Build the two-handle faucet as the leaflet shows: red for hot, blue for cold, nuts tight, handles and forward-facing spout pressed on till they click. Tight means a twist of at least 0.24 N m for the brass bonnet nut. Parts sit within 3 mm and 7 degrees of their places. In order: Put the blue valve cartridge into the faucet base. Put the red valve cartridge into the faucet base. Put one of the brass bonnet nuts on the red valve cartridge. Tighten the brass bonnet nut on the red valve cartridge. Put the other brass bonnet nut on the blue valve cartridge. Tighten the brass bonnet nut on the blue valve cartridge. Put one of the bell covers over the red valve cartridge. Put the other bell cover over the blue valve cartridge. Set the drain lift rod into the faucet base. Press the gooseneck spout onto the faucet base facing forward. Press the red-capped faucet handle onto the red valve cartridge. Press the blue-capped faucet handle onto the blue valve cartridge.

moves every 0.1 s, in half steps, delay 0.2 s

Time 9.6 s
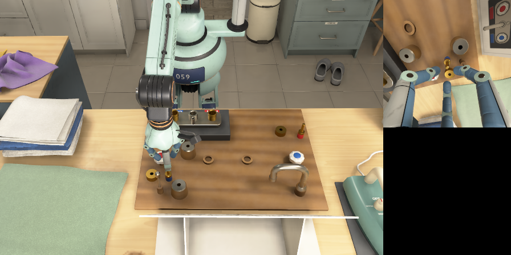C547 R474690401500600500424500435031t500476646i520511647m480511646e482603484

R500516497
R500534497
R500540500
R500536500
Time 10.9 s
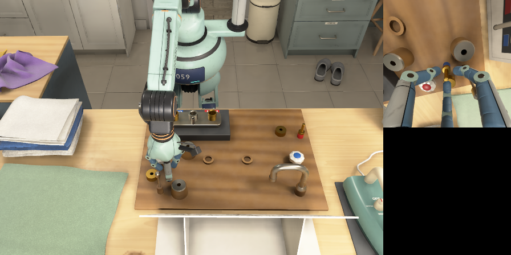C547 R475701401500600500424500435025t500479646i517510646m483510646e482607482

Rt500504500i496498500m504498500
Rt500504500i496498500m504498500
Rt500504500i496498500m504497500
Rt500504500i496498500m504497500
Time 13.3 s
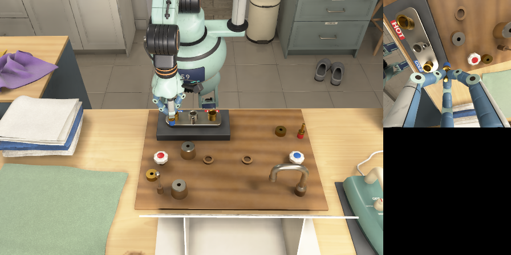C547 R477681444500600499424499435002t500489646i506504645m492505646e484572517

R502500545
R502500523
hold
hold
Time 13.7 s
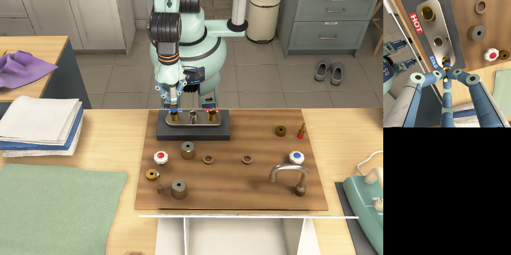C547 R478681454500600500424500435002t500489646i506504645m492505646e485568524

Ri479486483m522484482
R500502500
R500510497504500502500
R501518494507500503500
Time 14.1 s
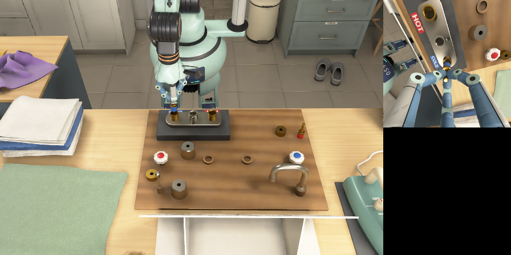C547 R478681454500600500424500435002t500489646i507504645m492504646e485568524

R501518494
R499514498
R498518501
R500524500
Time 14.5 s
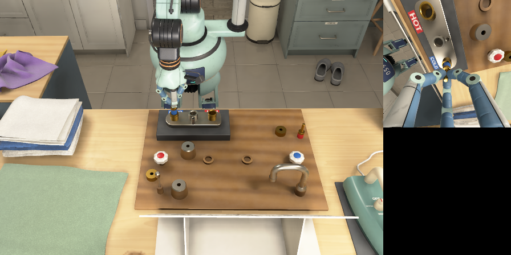C547 R478685453499600503424501435002t500489646i507504645m492504646e485570520

R500526500
R500526500
R500516500
hold
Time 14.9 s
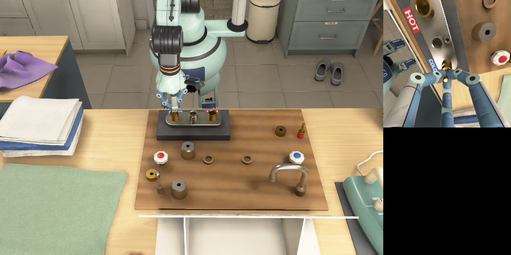C547 R478690453499600503424501435002t500489646i507504645m492504646e485572517

hold
Rt500515491i484490488m517487487
R500500500t500505498i494496497m506495497
Rt500499500i501500500m499500500
R500496500t500497500i503502500m497502500
R500478500t500495500i504502500m496502500
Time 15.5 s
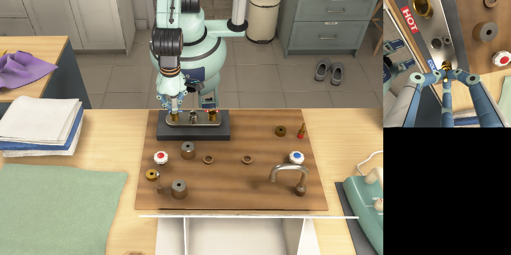C547 R478691453499600503424501435005t500487646i507504646m491505646e485572517

R507458500t500488500i512507500m489507500
R532444497t500491500m490506500
R560440492t500495500i508505501m493504500
R585454489
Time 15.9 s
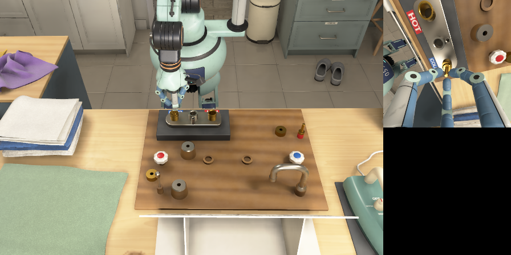C547 R481683453499600503424501435026t500477646i517509646m483510646e486569521

R601474487500500500500
R608490487
R613496487
R611500488499500498500
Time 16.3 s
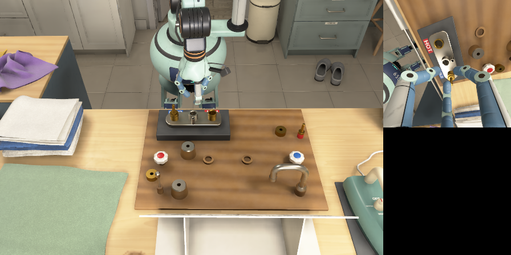C547 R502676450498600503424500435031t500476646i520511646m480511646e492569522

R610502489
R611502488499500498500
R610502486
R610500486498500497500
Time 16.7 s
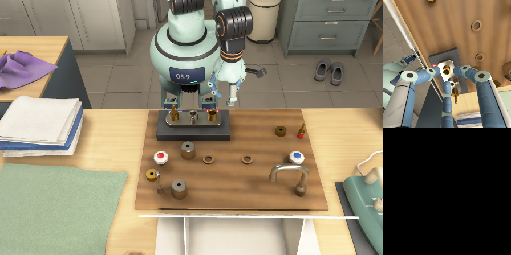C547 R529676447498600502424500435031t500476646i520511646m480511646e500572517

R611500488
R611502488
R610508486497500500500
R607518486
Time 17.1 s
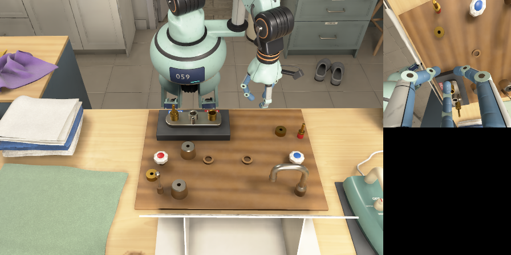C547 R551676445499600502424500435031t500476646i520511646m480511646e511578512

R604530488
R589546491
R573556493498500497500
R549552493
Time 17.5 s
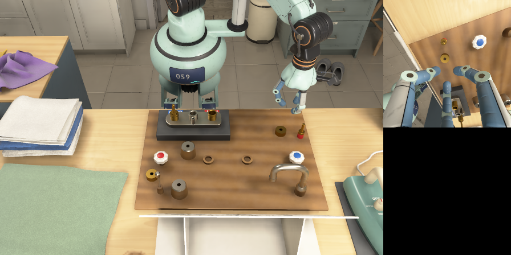C547 R573682442499600501424499436031t500476646i520511646m480511646e524588506

R527540496
R512522499
hold
hold
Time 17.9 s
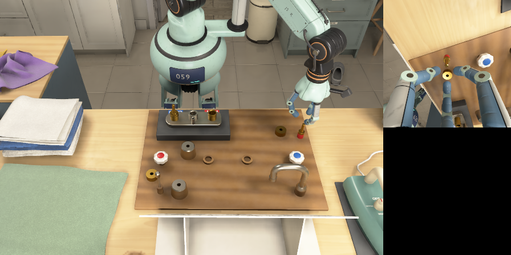C547 R580691441500600500423500436031t500476646i520511646m480511646e529594503

hold
R503516498
R507532495
R505538497
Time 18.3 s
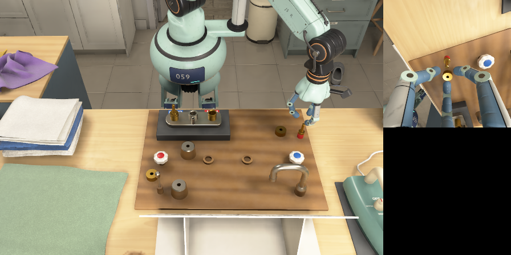C547 R580692441500600500424500436031t500476646i520511646m480511646e529595502

R502536499
R500532500
R500528500
R500516500
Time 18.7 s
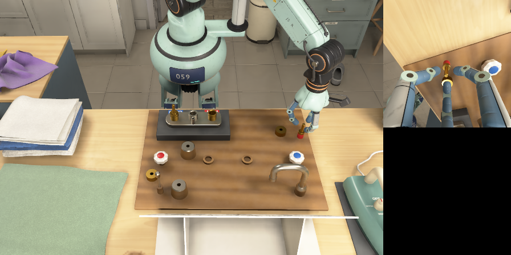C547 R581700441500600500424500436031t500476646i520511646m480511646e531599500

hold
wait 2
Rt500504500i496498500m503498500
hold
Rt500504500i496498500m503498500
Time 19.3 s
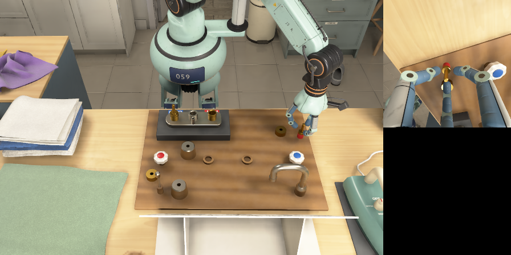C547 R581702441500600500424500436030t500477646i520511646m480511646e531599500

Rt500504500i496497500m504498500
Rt500504500i496497500
Rt500504500i496497500m504498500
Rt500504500i495498500m504498500
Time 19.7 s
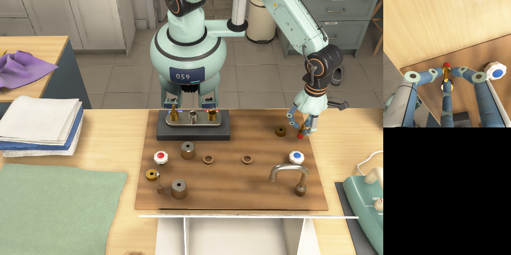C547 R581702441500600500424500436020t500482646i515509647m484509646e531599500

Rt500504500i495498500m504498500
Rt500504500i495498500m504498500
Rt500504501i495497500m504498501
Rt500504500i495497499m504498500
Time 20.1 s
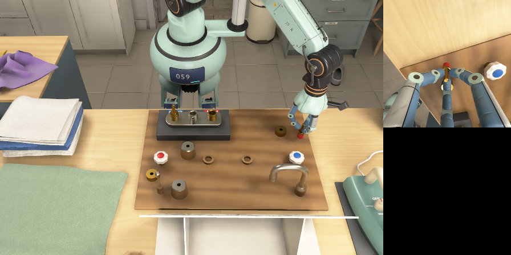C547 R581702441500600500424500436009t500487646i510506647m488507646e531599500

Rt500503498i494496496m505497497
R500502500t500511493i485491489m515491489
Rt500518488i477486481m523486481
R497490500t500520487i476486480m525486480
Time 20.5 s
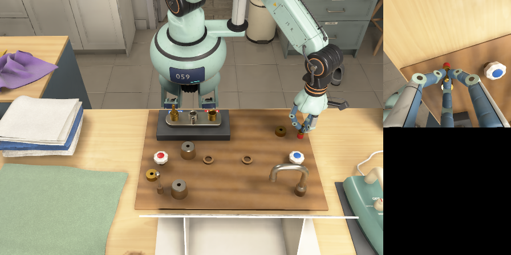C547 R581702441500600500424500436005t500489647i507504647m490505647e531599500

R491474501t500519488i477486481m524487482
R476458504
R457448508
R438442509
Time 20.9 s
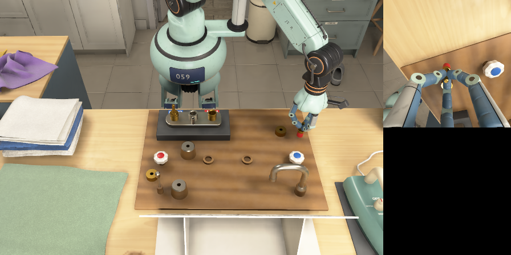C547 R580698441500600500424500436002t500490645i506504646m491505646e529596501

R423444513
R414452514
R409464513
R407476514
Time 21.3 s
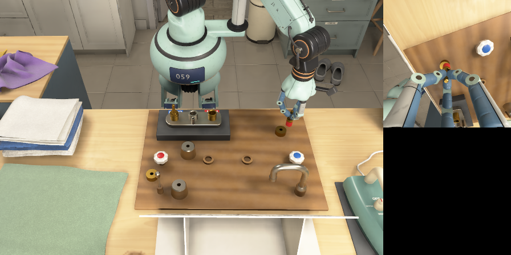C547 R565686443500600499424500436002t500490645i506504646m491505646e518584507

R404486516
R401494516
R401498516
R401498516
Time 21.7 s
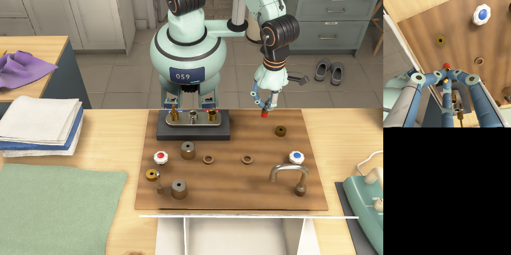C547 R545682447501600499424500436002t500490645i506504646m491505646e507576514

R401498516
R408500516i477486482m523486482
R419500513
R434500510
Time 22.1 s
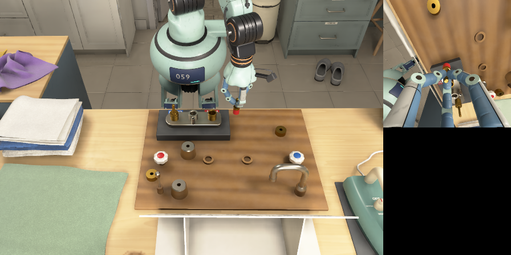C547 R523682450500600499424500436002t500490645i506504646m491505646e498571519

R450500509
R469500505
R487500502
hold
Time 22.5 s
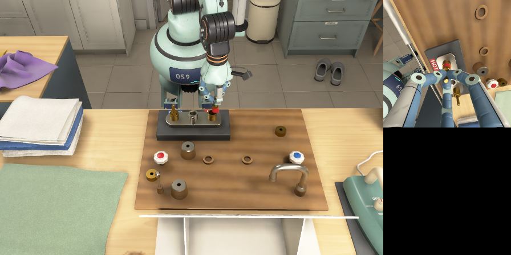C547 R510682452500600499424500436002t500490645i506504646m491505646e494569522

hold
hold
R503508500502500499500
R506516501
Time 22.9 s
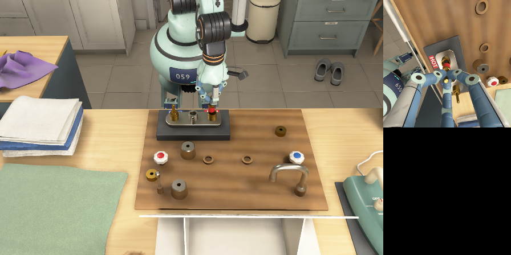C547 R509682452500600499424499436002t500490645i506504646m491505646e494569522

R504516499
R503514500
R500518500
R498522501
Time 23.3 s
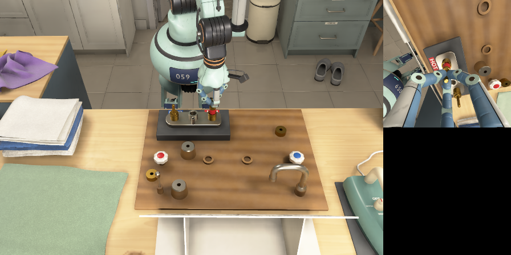C547 R510685452500600500424500436002t500490645i506504646m491505646e494570520

R500526500
R500524500
R500514500
R500504500
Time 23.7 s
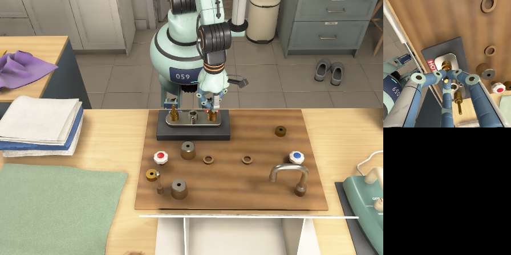C547 R510690453500600500424500436002t500490645i506504646m491505646e495572517

hold
Ri478486482m523485481
Rt500515492i483489488m518488487
Rt500505497i494496496m507496496
Rt500499500i501501500m499501500
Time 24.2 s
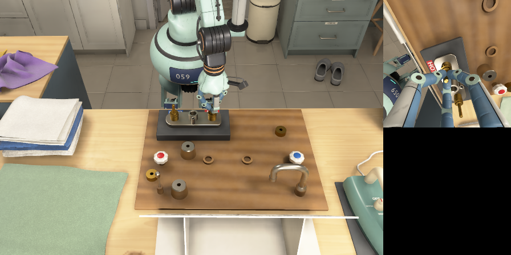C547 R510691453500600500424500436003t500490646i506504646m491505646e495572517

Rt500497500i503502500m498502500
Rt500495500i504502500m496502500
Rt500482500i518510500m485509500
Rt500477500i523513500m479512500
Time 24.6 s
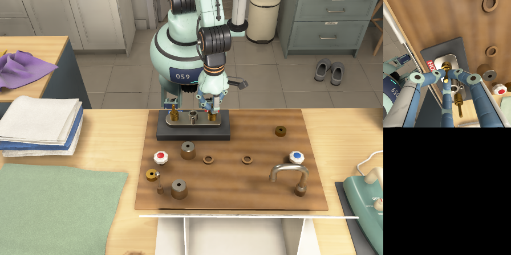C547 R510691453500600500424500436009t500486646i509506646m488507646e495572517

Rt500482500m483510500
Ri510506500
Rm497502501
hold
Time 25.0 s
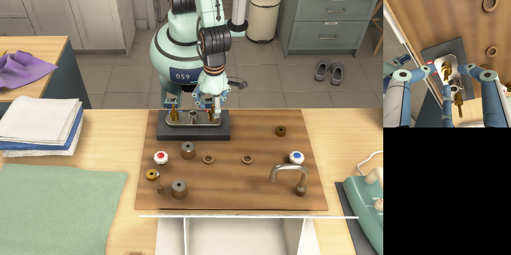C547 R510691453500600500424500436055t500464646i530518646m469518646e495572517

Rt500500501
R500496500
R500480500
R504462499500498500500
R520456498500492500500
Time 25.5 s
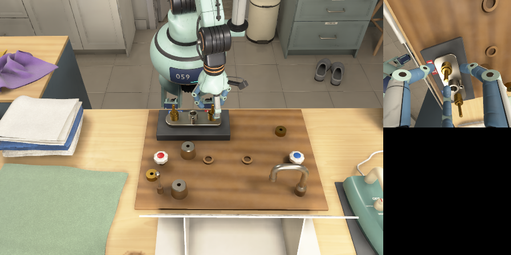C547 R510688453500600500424500435057t500463647i531518646m468518647e495571518

R543460494500484500500
R565474491500474500500
R580490488500466500500
R585498489502464499500
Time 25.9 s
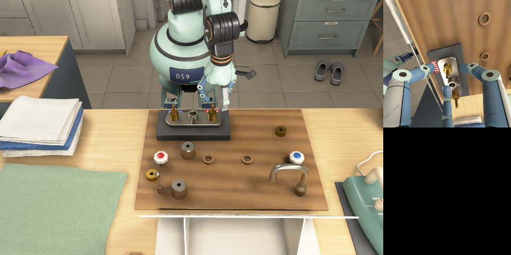C547 R518681452500600500432500427057t500464647i531518646m468518647e497570520

R588500489502464499500
R588500489500464500500
R586502491499464498500
R586506491499466498500
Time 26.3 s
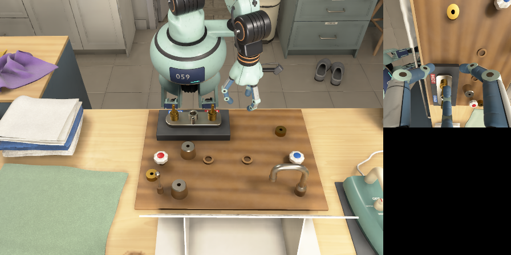C547 R540681449499600500458500409057t500464647i531518646m468518647e504574516

R585512489499466498500
R584528490500466497500
R577548492500468497500
R556564492499476498500
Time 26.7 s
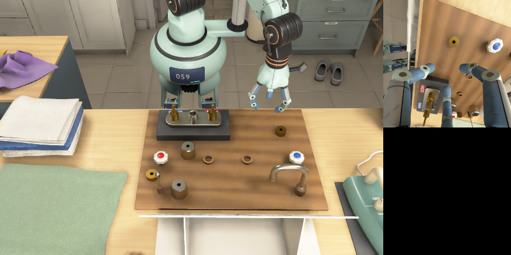C547 R556684447500600500479500402057t500464647i531518646m468518647e514580510

R532570497499486498500
R514560500
R504542499
R500522500
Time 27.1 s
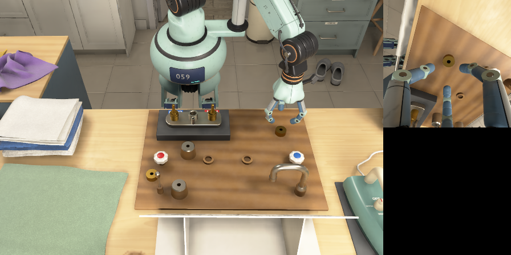C547 R565698446500600500491500400057t500464647i531518646m468518647e521588504

R498506501500500500500
hold
R500500500
R500504500
R503518498
